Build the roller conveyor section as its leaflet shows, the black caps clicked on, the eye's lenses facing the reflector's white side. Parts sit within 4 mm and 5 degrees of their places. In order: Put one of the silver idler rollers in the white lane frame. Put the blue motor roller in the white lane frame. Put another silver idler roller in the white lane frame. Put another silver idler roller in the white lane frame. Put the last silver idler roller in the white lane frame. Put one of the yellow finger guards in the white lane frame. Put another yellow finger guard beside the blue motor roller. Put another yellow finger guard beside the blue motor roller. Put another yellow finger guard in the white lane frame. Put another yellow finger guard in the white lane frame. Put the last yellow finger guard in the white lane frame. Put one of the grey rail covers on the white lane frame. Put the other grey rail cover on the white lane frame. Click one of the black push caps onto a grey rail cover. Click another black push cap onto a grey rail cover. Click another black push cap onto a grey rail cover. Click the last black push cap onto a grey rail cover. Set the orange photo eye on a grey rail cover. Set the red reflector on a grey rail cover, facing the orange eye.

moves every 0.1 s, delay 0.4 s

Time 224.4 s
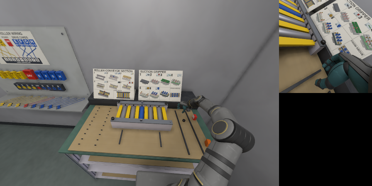C536 R591650387500600501461499592036t513515605i518563606m504564605e580578294

R504505497
hold
hold
R500508500500499500500
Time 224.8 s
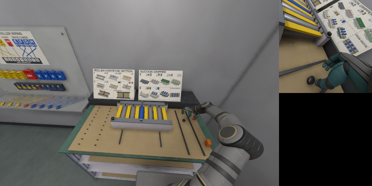C536 R599658380499600500455500590036t513515605i518563606m504564605e587582291

R500517500
R500526500
R500528500t500503500i500497500m500497500
R500526500t500507499i500496499m500498500
R500520500t500503500i500498500m500498500
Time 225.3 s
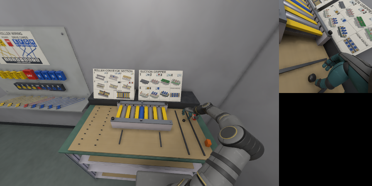C536 R599659380500600500455500589036t513515605i518563606m504564605e587583291

R500512500i500499500m500499500
Rt500499500
hold
Rt500504500i500497500m500497500
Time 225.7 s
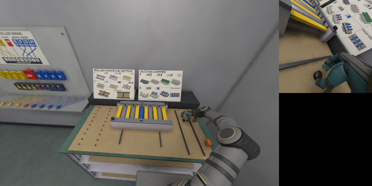C536 R600669380499600500455500589030t513519605i518561605m504562605e590588293

Rt500505500i500494500m500495500
Rt500505500m500495500
Rt500505500i500494500m500495500
Rt500502500m500495500
